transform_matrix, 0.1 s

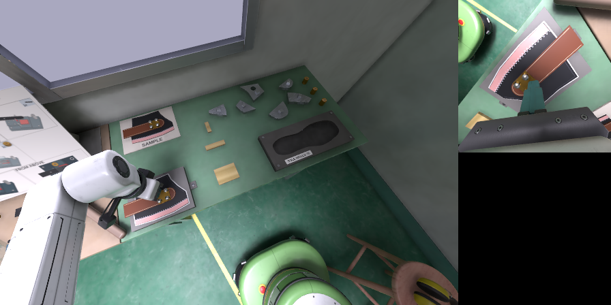R 651 362 54, 1 0 -100, 58 82 0, 0. Base. Head -22 67. Camera 496 173 552, 36 -15 -92, -38 -93 0
matrix: -0.817 0.577 0.005 0.651 0.577 0.817 0.002 0.362 -0.003 0.005 -1.000 0.054; gripper: 0.000
base: 0.000 0.000 0.000
head: -0.385 1.169

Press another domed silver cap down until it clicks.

matrix: -0.817 0.577 0.004 0.651 0.577 0.817 0.003 0.362 -0.002 0.005 -1.000 0.041
head: -0.384 1.168
